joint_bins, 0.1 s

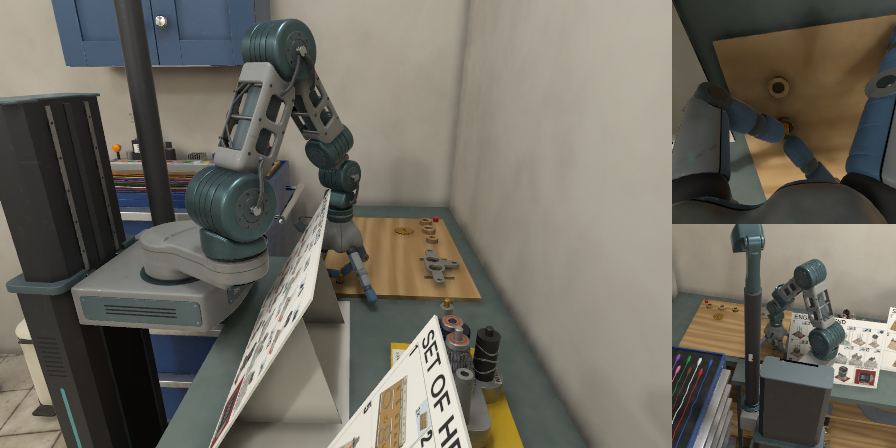R joints 28 -84 20 134 0 26 16, 365 157 817, 0 0 -100, 77 64 0, 6, tips 0 -12 128, 124 0 138, 0 13 128, -124 0 138. Torso joints 573. Base. Camera 447 -700 1292, -10 93 -36, 99 11 0

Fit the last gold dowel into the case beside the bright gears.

128 128 128 128 128 128 128 0 128 129 128 128 128 128 128 127 128 128 128 128 128 128 128 128
